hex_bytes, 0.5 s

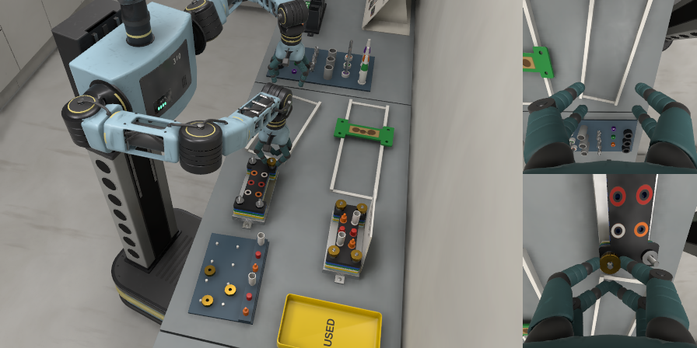R 41 1035 974, 0 100 0, -96 0 27, 19, tips 18 -17 130, 19 18 131, -19 3 126, -19 -6 126. L 91 944 1228, 0 100 0, -97 0 22, 67, tips 19 41 131, 19 -41 131, -19 -41 131, -19 41 131. Base. Camera 1115, 0 75 66, 100 -1 0

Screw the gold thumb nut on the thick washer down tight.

80B7E48007EF807965F6B800800800800800800800800800800800800800800800800800800651800800800800800800800800800800800800800800800
